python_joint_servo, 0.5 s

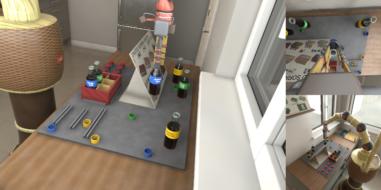R joints 13 36 25 66 0 52 -8, 727 -162 278, 2 0 -100, -10 -100 0, 25. Torso joints 411. Base. Camera 747 -1034 649, -7 84 -53, 99 14 9
arm.servo_j([0.232, 0.629, 0.432, 1.154, 0.007, 0.905, -0.138])
arm.gripper.move(0.025)
torso.move(0.411)
base.move(0.000, 0.000, 0.000)

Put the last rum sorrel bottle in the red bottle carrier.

arm.servo_j([0.295, 0.325, 0.536, 1.464, 0.004, 0.807, -0.199])
arm.gripper.move(0.000)
